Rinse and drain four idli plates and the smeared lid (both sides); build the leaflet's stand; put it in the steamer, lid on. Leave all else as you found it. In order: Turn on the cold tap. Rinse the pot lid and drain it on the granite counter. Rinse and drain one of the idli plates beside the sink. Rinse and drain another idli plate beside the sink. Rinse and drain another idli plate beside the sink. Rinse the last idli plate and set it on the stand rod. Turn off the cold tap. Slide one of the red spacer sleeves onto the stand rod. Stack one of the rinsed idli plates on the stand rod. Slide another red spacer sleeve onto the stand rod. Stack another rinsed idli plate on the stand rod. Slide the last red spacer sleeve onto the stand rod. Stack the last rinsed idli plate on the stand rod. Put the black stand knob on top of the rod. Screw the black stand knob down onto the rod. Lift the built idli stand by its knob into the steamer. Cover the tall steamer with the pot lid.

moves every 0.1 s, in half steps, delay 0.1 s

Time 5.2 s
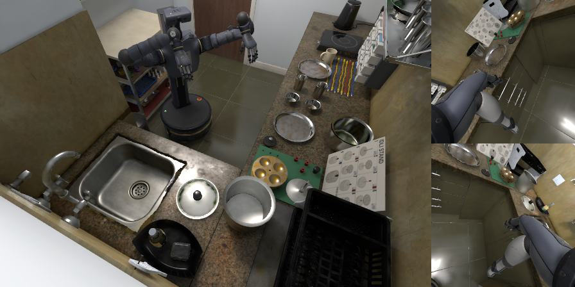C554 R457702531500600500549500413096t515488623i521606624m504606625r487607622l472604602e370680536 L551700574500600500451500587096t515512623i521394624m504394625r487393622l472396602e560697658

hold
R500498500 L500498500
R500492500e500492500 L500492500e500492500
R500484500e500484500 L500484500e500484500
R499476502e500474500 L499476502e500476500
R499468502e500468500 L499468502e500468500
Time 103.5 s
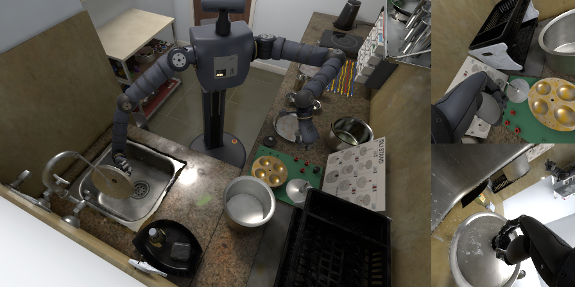C554 R385730364485460410599487489031t515527624i524570625m506574625r490543556l478542551e392683445 L596693387500600499465500594000t521456580i517453624m506456575r490460566l478461560e638640474

R496500502
hold
R500498500
hold
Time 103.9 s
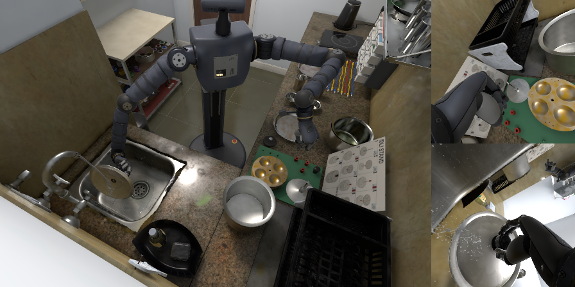C554 R384730364485460410599487489031t515527624i524570625m506574625r490543556l478542551e393684445 L596693387500600499465500594000t521456580i517453624m506456575r490460566l478461560e638640474

hold
hold
hold
hold
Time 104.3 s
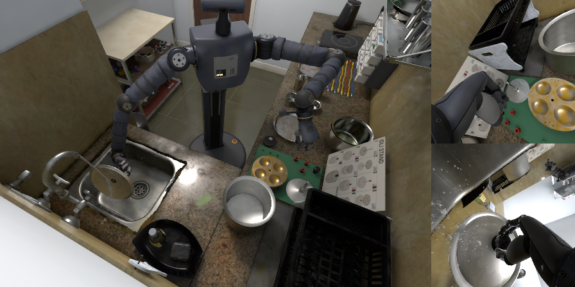C554 R385730364485460410599487489031t515527624i524570625m506574625r490543556l478542551e393684445 L596693387500600499465500594000t521456580i517453624m506456575r490460566l478461560e638640474

hold
hold
hold
hold
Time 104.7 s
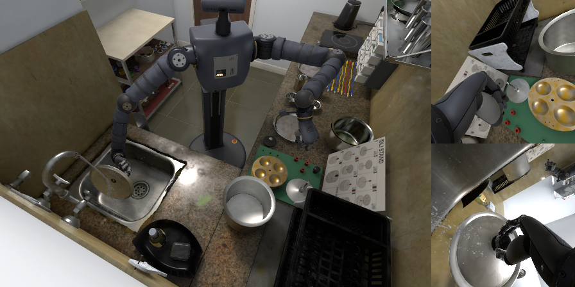C554 R385730364485460410599487489031t515527624i524570625m506574625r490543556l478542551e392684445 L596693387500600499465500594000t521456580i517453624m506456575r490460566l478461560e638640474

R498500500501508514500
R496500502504514530500
R494498502505516536500
R494496502507514536500
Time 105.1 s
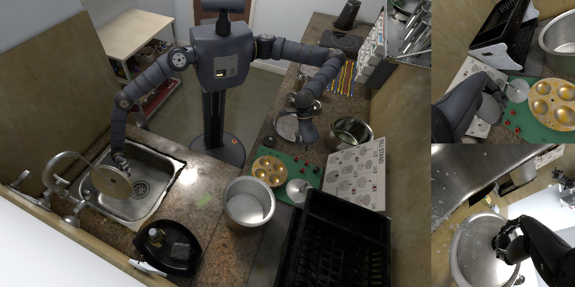C554 R384730365484459410598504481031t515527624i524570625m506574625r490543556l478542551e389678446 L596693387500600499465500594000t521456580i517453624m506456575r490460566l478461560e638640474

R494498502506514534500
R494498502506516534500
R494498500506516534500
R494496500505516536500
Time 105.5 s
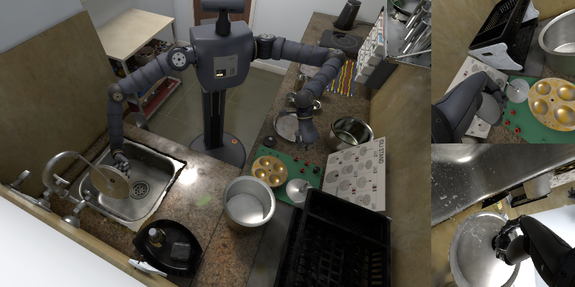C554 R382730365484460410591529471031t515527624i524570625m506574625r490543556l478542551e384669448 L596693387500600499465500594000t521456580i517453624m506456575r490460566l478461560e638640474

R494498502505514536500
R494498502506514534500
R494498502506516534500
R496498502506516534500
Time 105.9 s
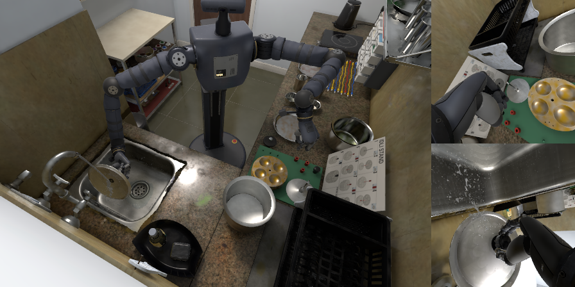C554 R381730365484459410577552463031t515527624i524570625m506574625r490543556l478542551e381663451 L596693387500600499465500594000t521456580i517453624m506456575r490460566l478461560e638640474

R496498502507514536500
R494498502507514536500
R494498502504516534500
R494498502504516534500
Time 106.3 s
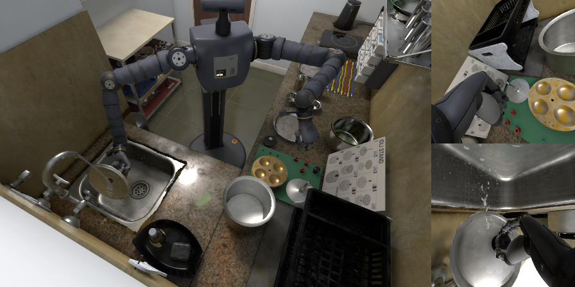C554 R380730366484459410556571458031t515527624i524570625m506574625r490543556l478542551e380658453 L596693387500600499465500594000t521456580i517453624m506456575r490460566l478461560e638640474

R494498500507516536500
R494498500507516536500
R496498502506516534500
R496498502506516534500
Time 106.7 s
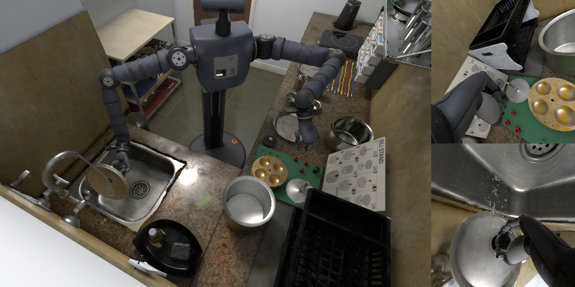C554 R379730366484460410531585457031t515527624i524570625m506574625r490543556l478542551e379656454 L596693387500600499465500594000t521456580i517453624m506456575r490460566l478461560e638640474

R496498502504514534500
R494498500505514536500
R496496500507516536500
R496494500507516536500
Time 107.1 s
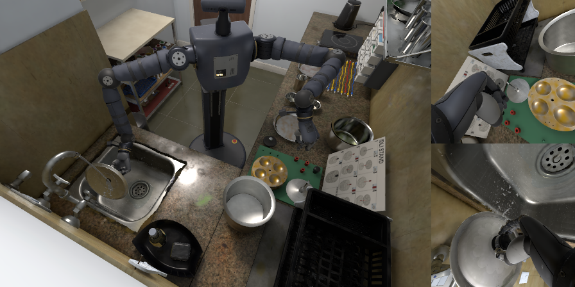C554 R377730366484460410503591459031t515527624i524570625m506574625r490543556l478542551e379656454 L596693387500600499465500594000t521456580i517453624m506456575r490460566l478461560e638640474

R496494502504516534500
R496494502504516534500
R496494502507516536500
R496492500507516536500
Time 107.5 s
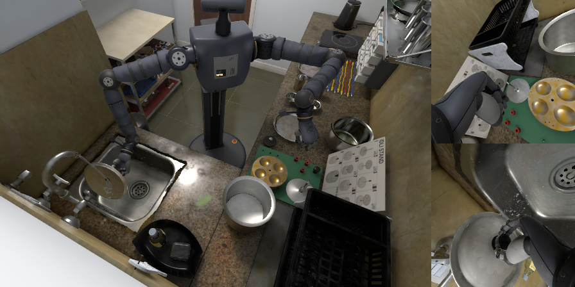C554 R376729366484460410475590464031t515527624i524570625m506574625r490543556l478542551e380657453 L596693387500600499465500594000t521456580i517453624m506456575r490460566l478461560e638640474

R498494500504516534500
R498494500504516534500
R496494502507516536500
R496494502507514536500e511514481
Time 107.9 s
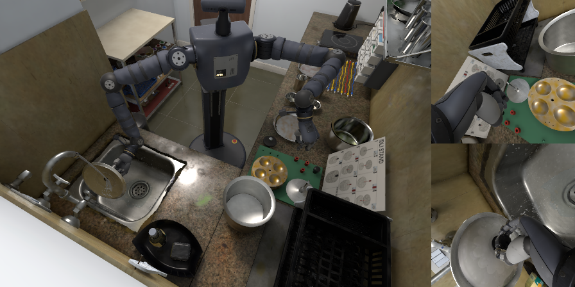C554 R376728367484460410449581473031t514527624i524570625m506574625r490543556l478542551e381660451 L596693387500600499465500594000t521456580i517453624m506456575r490460566l478461560e638640474

R496494500504514534500
R496492500504516534500
R496494502505516536500
R496494500505516536500t504528490
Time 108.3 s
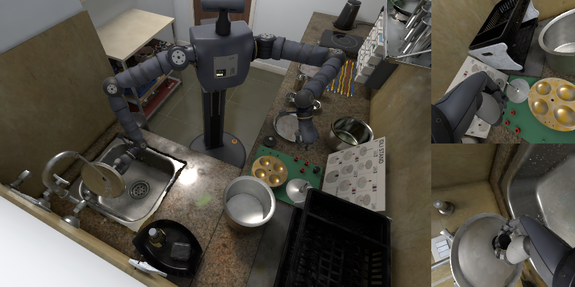C554 R375727367485459410427566483030t514527624i524570625m506574625r490543556l478542551e384664447 L596693387500600499465500594000t521456580i517453624m506456575r490460566l478461560e638640474

R496494500504516534500
R498494500506516534500
R496494502506516534500
R496494502504516534500
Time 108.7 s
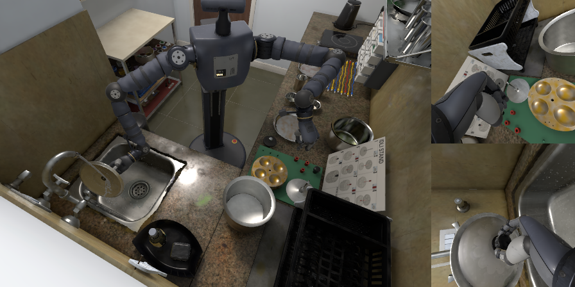C554 R374726367485460410411546495030t515527624i524570625m506574625r490543556l478542551e386669444 L596693387500600499465500594000t521456580i517453624m506456575r490460566l478461560e638640474

R496494502504516534500
R496494500504514532500
R496494500504510524500
R494496502501508514500
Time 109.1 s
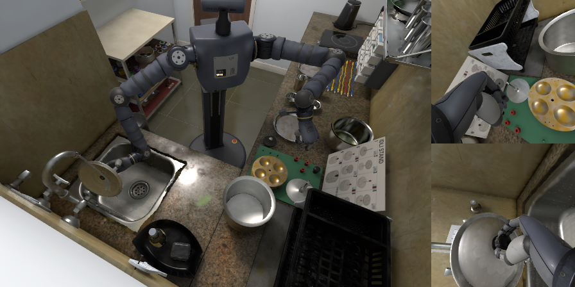C554 R373725367485460410403525505030t515527624i524570625m506574625r490543556l478542551e389673441 L596693387500600499465500594000t521456580i517453624m506456575r490460566l478461560e638640474

R492498505500504506500
R492498505
R492498503
R492498503
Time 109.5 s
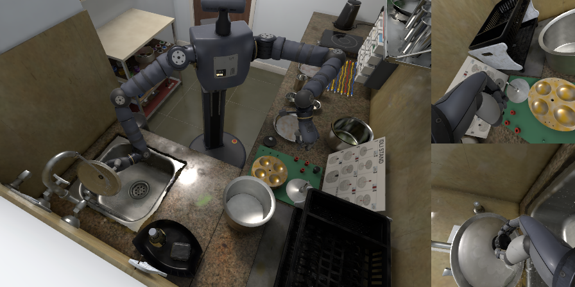C554 R371724368484460410403522507030t515527624i524570625m506574625r490543556l478542551e389673442 L596693387500600499465500594000t521456580i517453624m506456575r490460566l478461560e638640474

R492498503500500502500
R492498505
R492498505
R492498503
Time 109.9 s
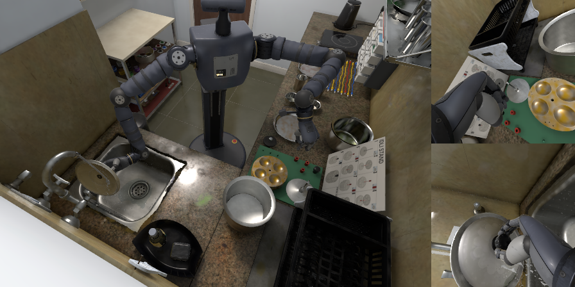C554 R369724368485460410403521507030t515527624i524570625m506574625r490543556l478542551e389673442 L596693387500600499465500594000t521456580i517453624m506456575r490460566l478461560e638640474

R494498502
R494498502
R492498503
R492498505498502502500
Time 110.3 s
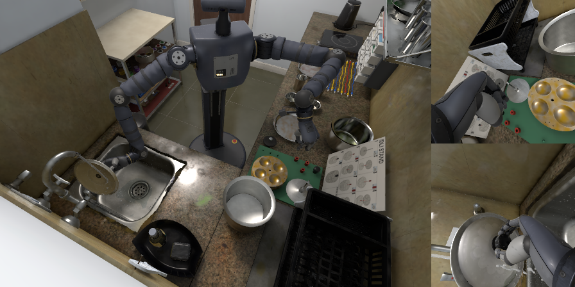C554 R368724369485460410403522507030t515527624i524570625m506574625r490543556l478542551e389672442 L596693387500600499465500594000t521456580i517453624m506456575r490460566l478461560e638640474

R492498505
R492498503
R492498503
R494498502
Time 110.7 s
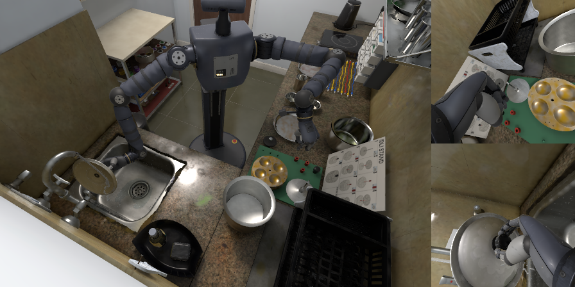C554 R366724370484459410402521508030t515527624i524570625m506574625r490543556l478542551e388673443 L596693387500600499465500594000t521456580i517453624m506456575r490460566l478461560e638640474

R496498502
hold
hold
hold
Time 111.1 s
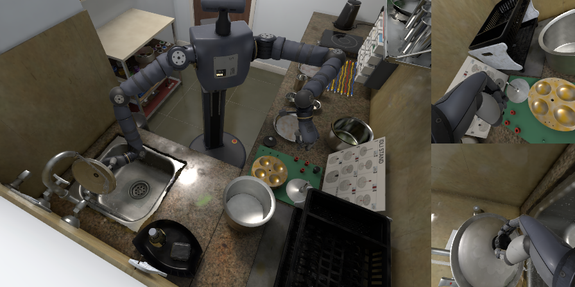C554 R365724370484459410402521508030t515527624i524570625m506574625r490543556l478542551e388672443 L596693387500600499465500594000t521456580i517453624m506456575r490460566l478461560e638640474

R498498502500500502500
R494498502
R492498503
R492498503
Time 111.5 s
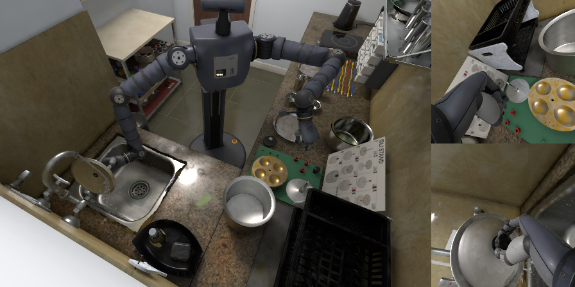C554 R364724370484459410402520508030t515527624i524570625m506574625r490543556l478542551e388672443 L596693387500600499465500594000t521456580i517453624m506456575r490460566l478461560e638640474

R492498505
R492498505
R492498505
R492498505
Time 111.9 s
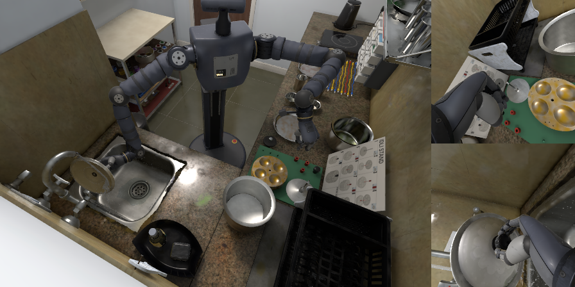C554 R363724371485459410402520508030t515527624i524570625m506574625r490543556l478542551e388672444 L596693387500600499465500594000t521456580i517453624m506456575r490460566l478461560e638640474

R499498512504500494500
R505496520507496485500
R514494531510494475500
R521492541512492467500
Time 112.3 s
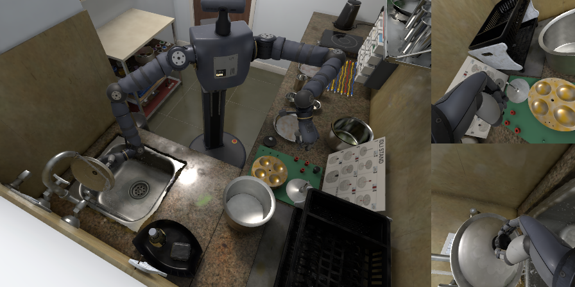C554 R363724375483465408405529507030t515527624i524570625m506574625r490543556l478542551e384666447 L596693387500600500465500594000t521456580i517453624m506456575r490460566l478461560e638640474

R525492544511492463500
R523492542512492465500t505529490i498484496
R523492540512490465500
R523492540512490465500
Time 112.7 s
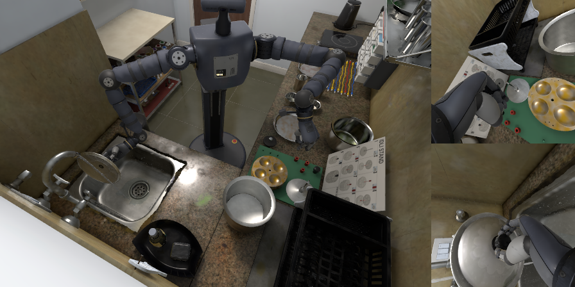C554 R368723384481479404416553505030t515527624i524570626m506574625r490543556l478542551e379653455 L596693387500600499465500594000t521456580i517453624m506456575r490460566l478461560e638640474

R523494542514490465500
R521494541512492467500
R514494525507494479500
hold
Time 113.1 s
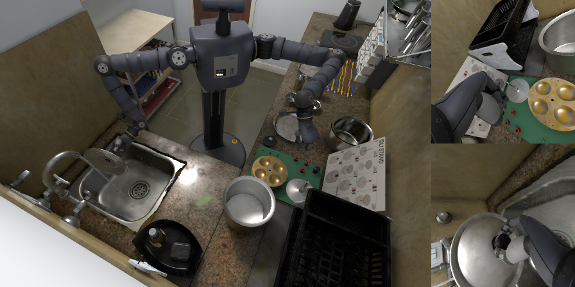C554 R373722392483491402429570506030t516527624i524571626m506574625r490543556l478542551e376643462 L596693387500600499465500594000t521456580i517453624m506456575r490460566l478461560e638640474

hold
R500500498500500500500
R500500500
hold
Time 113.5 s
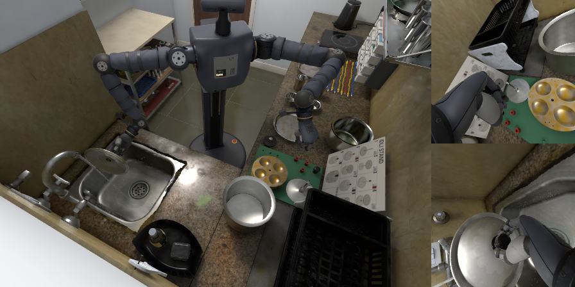C554 R373723391483491402430571506030t516527624i524571626m506574625r490543556l478542551e376642463 L596693387500600500465500594000t521456580i517453624m506456575r490460566l478461560e638640474

hold
Rt502528490
hold
hold
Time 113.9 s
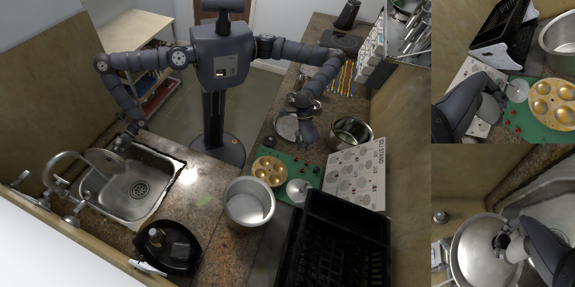C554 R373723391483491402429571506030t515527624i524571626m506574625r490543556l478542551e376642462 L596693387500600499465500594000t521456580i517453624m506456575r490460566l478461560e638640474

hold
hold
hold
hold
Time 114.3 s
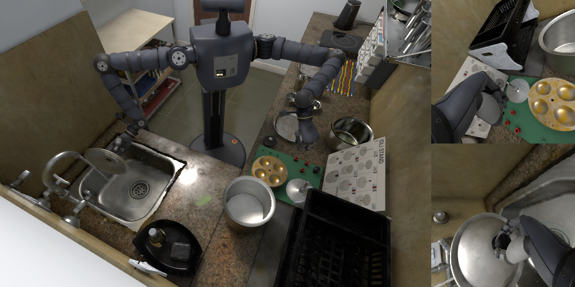C554 R373723391483491402429571506030t515527624i524570626m506574625r490543556l478542551e376642462 L596693387500600499465500594000t521456580i517453624m506456575r490460566l478461560e638640474

hold
hold
hold
hold
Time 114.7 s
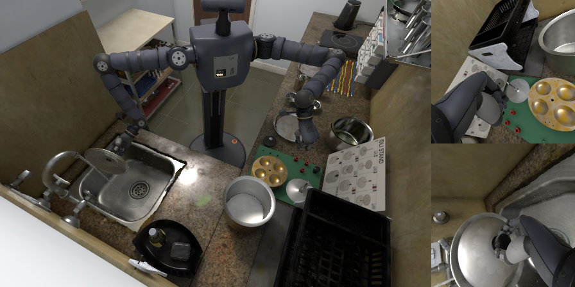C554 R373723391483491402429571506030t515527624i524570626m506574625r490543556l478542551e376642462 L596693387500600499465500594000t521456580i517453624m506456575r490460566l478461560e638640474

hold
hold
hold
hold
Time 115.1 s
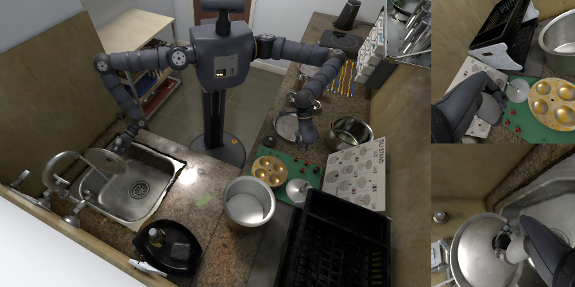C554 R373723391483491402429571506030t515527624i524570626m506574625r490543556l478542551e376642462 L596693387500600499465500594000t521456580i517453624m506456575r490460566l478461560e638640474

hold
hold
hold
hold
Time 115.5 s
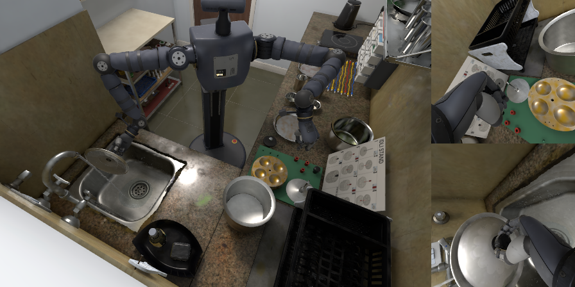C554 R373723391483491402429571506030t515527624i524570626m506574625r490543556l478542551e376642462 L596693387500600499465500594000t521456580i517453624m506456575r490460566l478461560e638640474

hold
hold
hold
R502498502498498498500
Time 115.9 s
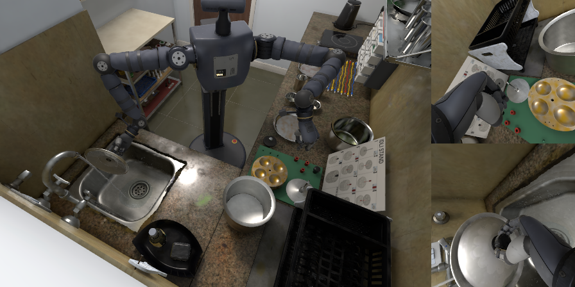C554 R373723391483491402429571506030t515527624i524570626m506574625r490543556l478542551e376642462 L596693387500600499465500594000t521456580i517453624m506456575r490460566l478461560e638640474

R515502507494488494500
R527504514489476489500
R533506518487472485500
R533504518489470483500
